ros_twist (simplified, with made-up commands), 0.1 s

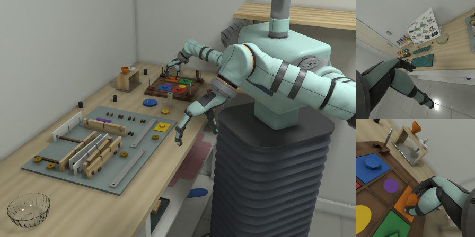R 63 -758 37, 1 0 -100, 72 -69 1, 34, tips 13 14 105, 18 61 105, 3 60 105. L 484 315 362, 0 0 -100, -100 0 0, 81, tips 13 10 103, 18 -89 104, 3 -90 105. Base. Camera 860 995 828, -38 -79 -48, -91 42 2

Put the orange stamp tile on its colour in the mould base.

right_twist: {linear: {x: 0.000, y: 0.000, z: 0.000}, angular: {x: 0.00, y: 0.00, z: 0.00}}
right_gripper: {position: 0.038}
right_thumb: {thumb_x: -0.001, thumb_y: -0.018, thumb_z: 0.001}
right_index: {index_x: 0.000, index_y: 0.017, index_z: 0.001}
right_middle: {middle_x: -0.001, middle_y: 0.019, middle_z: 0.001}
left_twist: {linear: {x: 0.000, y: 0.000, z: 0.000}, angular: {x: 0.00, y: 0.00, z: 0.00}}
left_gripper: {position: 0.081}
left_thumb: {thumb_x: 0.000, thumb_y: 0.000, thumb_z: 0.000}
left_index: {index_x: 0.000, index_y: 0.000, index_z: 0.000}
left_middle: {middle_x: 0.000, middle_y: 0.000, middle_z: 0.000}
cmd_vel: {linear: {x: 0.000, y: 0.000}, angular: {z: 0.00}}
